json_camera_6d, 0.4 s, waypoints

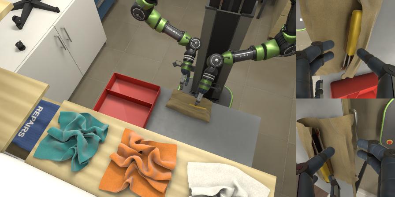R 207 -80 1321, -8 83 55, 40 -48 78, 40, tips 0 -29 145, 12 28 146, -12 28 147. L 274 7 1242, -18 68 71, -34 64 -69, 41, tips 0 29 146, 12 -29 146, -12 -29 146. Base. Camera 1183, -8 -48 -88
{"right": {"position": [0.207, -0.080, 1.321], "rotation": [-0.914, -0.284, 0.291, 0.398, -0.477, 0.784], "gripper": 0.040, "thumb": [0.000, -0.029, 0.145], "index": [0.012, 0.028, 0.146], "middle": [-0.012, 0.028, 0.147]}, "left": {"position": [0.274, 0.007, 1.242], "rotation": [0.924, 0.365, -0.114, -0.338, 0.638, -0.693], "gripper": 0.041, "thumb": [0.000, 0.029, 0.146], "index": [0.012, -0.029, 0.146], "middle": [-0.012, -0.029, 0.146]}, "base": [0.000, 0.000, 0.000]}

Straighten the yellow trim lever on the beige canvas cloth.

{"right": {"position": [0.207, -0.080, 1.321], "rotation": [-0.914, -0.284, 0.291, 0.398, -0.477, 0.784], "gripper": 0.040, "thumb": [0.000, -0.029, 0.145], "index": [0.012, 0.027, 0.146], "middle": [-0.012, 0.028, 0.147]}, "left": {"position": [0.229, 0.031, 1.237], "rotation": [0.922, 0.375, -0.091, -0.355, 0.731, -0.583], "gripper": 0.040, "thumb": [0.000, 0.029, 0.146], "index": [0.012, -0.028, 0.146], "middle": [-0.012, -0.028, 0.146]}, "base": [0.000, 0.000, 0.000]}
